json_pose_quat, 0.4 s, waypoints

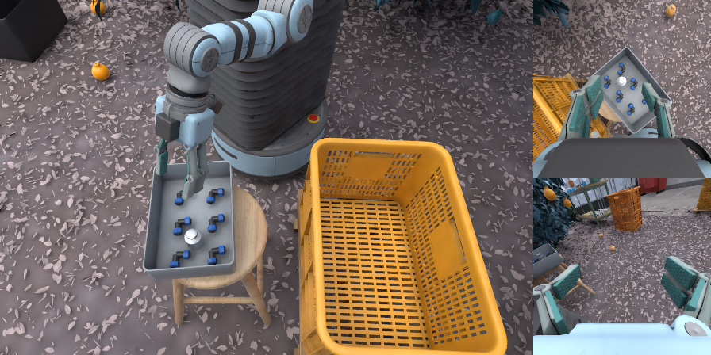R 213 -338 654, 95 13 -29, 6 -97 -23, 120. L 586 342 733, 41 8 -91, 18 -98 0, 65. Camera 700 678 1247, -38 -36 -85, -71 71 1
{"right": {"position": [0.213, -0.338, 0.654], "rotation": [0.112, -0.802, 0.044, -0.585], "gripper": 0.120}, "left": {"position": [0.586, 0.342, 0.733], "rotation": [0.019, -0.973, -0.086, -0.215], "gripper": 0.065}}

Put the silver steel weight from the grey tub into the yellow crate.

{"right": {"position": [0.214, -0.338, 0.555]}, "left": {"position": [0.586, 0.342, 0.635]}}
